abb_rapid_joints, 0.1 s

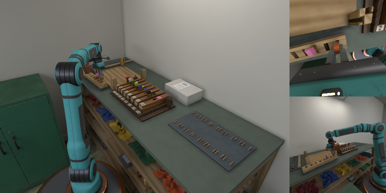R joints -58 7 92 -5 86 -128, 422 541 965, 3 -10 -99, 12 -99 11, 14. Base. Camera -11 -847 1610, 45 73 -51, 85 -53 -1
MoveAbsJ [-57.9,6.6,91.7,-4.8,85.6,-128.3], vmax, fine, tool0;
g_MoveTo 13.6;
Set_base [0.0,0.0,0.0];

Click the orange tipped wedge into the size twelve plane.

MoveAbsJ [-55.5,3.3,95.4,0.6,78.4,-131.3], vmax, fine, tool0;
g_MoveTo 0.0;
Set_base [0.2,0.2,0.0];
